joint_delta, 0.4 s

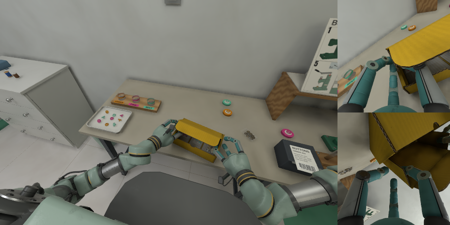R joints 79 38 -136 137 -1 -104 120, 462 -115 100, 90 35 -27, 5 51 86, 27, tips 0 -21 147, 19 12 147, -18 10 147. L joints 12 32 -41 129 4 -55 152, 507 96 98, 90 -38 -23, -37 -93 8, 0, tips 0 11 146, 6 -3 146, -5 -4 145. Torso joints 309. Base. Head 16 45. Camera 102 22 596, 68 20 -71, 28 -96 0

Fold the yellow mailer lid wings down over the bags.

R442428578514766310485541t500480500i520509497m482510500 L500501501500502499501502t500487493i482509488m515510489 B500500500 E501500
